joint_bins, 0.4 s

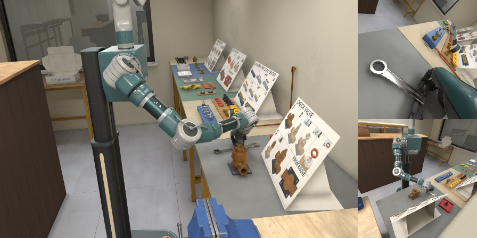R joints 46 15 -56 70 78 -74 -76, 520 64 -2, 7 4 -100, -36 93 1, 18, tips 17 23 106, 17 70 107, 7 43 72, -10 41 62, -22 40 56. Torso joints 752. Base. Camera 434 -1358 684, -12 93 -34, 99 11 -6

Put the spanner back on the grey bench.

128 129 128 130 128 127 129 50 128 128 128 128 128 128 128 128 128 128 128 130 128 127 131 128 128 128 128
